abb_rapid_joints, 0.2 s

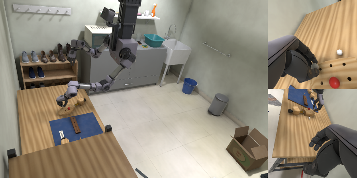R joints 10 38 132 69 -96 -21, 422 -270 223, 0 0 -100, 50 86 0, 46, tips 15 16 124, 23 78 125, 5 78 125, -11 41 66, -27 38 60. L joints 35 5 71 30 -80 -45, 638 232 82, -1 0 -100, -71 70 0, 10, tips 15 -32 124, 21 -58 126, 5 -56 125, -12 -43 56, -28 -40 51. Torso joints 507. Base. Camera 877 1581 1200, -49 -69 -54, -86 47 18
T_ROB_R: MoveAbsJ [9.5,38.2,131.5,68.6,-95.6,-21.1], vmax, fine, tool0;
T_ROB_R: g_MoveTo 46.3;
T_ROB_R: Set_thumb [14.6,16.2,124.0];
T_ROB_R: Set_index [23.2,77.5,125.4];
T_ROB_R: Set_middle [5.0,77.5,125.2];
T_ROB_R: Set_ring [-11.4,40.5,65.6];
T_ROB_R: Set_little [-27.1,38.0,59.6];
T_ROB_L: MoveAbsJ [35.3,4.7,70.8,30.4,-80.1,-44.7], vmax, fine, tool0;
T_ROB_L: g_MoveTo 10.0;
T_ROB_L: Set_thumb [14.6,-31.9,124.4];
T_ROB_L: Set_index [21.4,-58.0,126.0];
T_ROB_L: Set_middle [5.0,-55.9,125.1];
T_ROB_L: Set_ring [-11.7,-42.5,55.7];
T_ROB_L: Set_little [-27.6,-39.6,50.9];
Set_torso [506.8];
Set_base [0.0,0.0,0.0];

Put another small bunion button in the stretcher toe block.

T_ROB_R: MoveAbsJ [9.7,38.1,131.4,68.6,-95.6,-21.2], vmax, fine, tool0;
T_ROB_R: Set_thumb [14.7,15.6,123.8];
T_ROB_R: Set_index [23.3,77.4,124.7];
T_ROB_R: Set_middle [5.0,77.7,125.4];
T_ROB_R: Set_ring [-11.5,40.5,65.7];
T_ROB_R: Set_little [-27.4,37.9,59.7];
T_ROB_L: MoveAbsJ [35.5,4.2,68.6,30.1,-78.0,-45.6], vmax, fine, tool0;
T_ROB_L: g_MoveTo 0.0;
T_ROB_L: Set_thumb [16.8,-47.0,119.6];
T_ROB_L: Set_index [20.4,-48.1,122.9];
T_ROB_L: Set_middle [5.0,-51.8,123.2];
T_ROB_L: Set_ring [-11.5,-41.8,56.4];
T_ROB_L: Set_little [-27.4,-39.5,51.2];
